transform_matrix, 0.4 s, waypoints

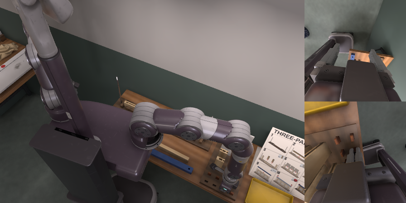R 114 -563 47, 0 0 -100, -98 17 0, 7. L 270 372 204, -1 -1 -100, 99 -17 -1, 94. Base. Camera -400 -393 1276, 58 22 -78, 34 -94 -2
right matrix: -0.175 -0.985 0.002 0.114 -0.985 0.175 -0.002 -0.563 0.001 -0.002 -1.000 0.047; gripper: 0.007
left matrix: 0.166 0.986 -0.008 0.270 0.986 -0.166 -0.006 0.372 -0.007 -0.007 -1.000 0.204; gripper: 0.094
base: 0.000 0.000 0.000

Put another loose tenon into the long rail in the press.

right matrix: -0.175 -0.985 0.001 0.122 -0.985 0.175 0.000 -0.551 0.000 -0.001 -1.000 0.112; gripper: 0.000
left matrix: 0.166 0.986 -0.009 0.270 0.986 -0.166 -0.008 0.372 -0.009 -0.007 -1.000 0.204
